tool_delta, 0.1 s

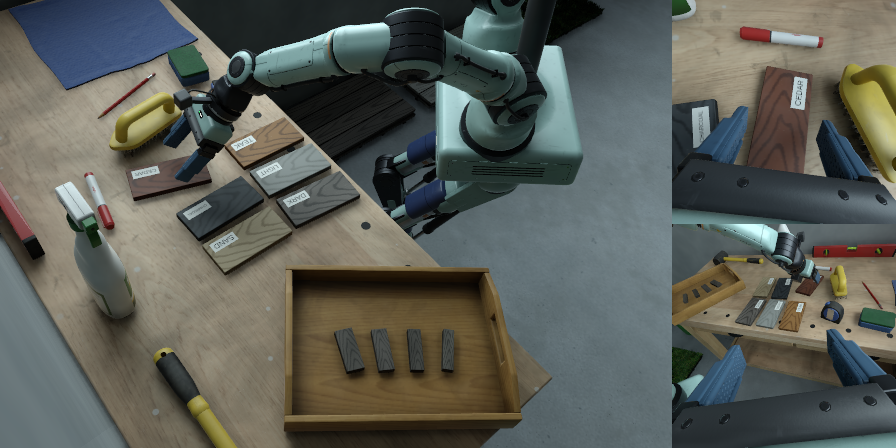R 117 650 1103, -45 48 -76, -87 -3 50, 94. L -215 859 756, -60 76 -25, -39 0 92, 80. Camera 911, 8 81 59, 100 -10 0

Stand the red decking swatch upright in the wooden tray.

R500500500 L499501507500500500500
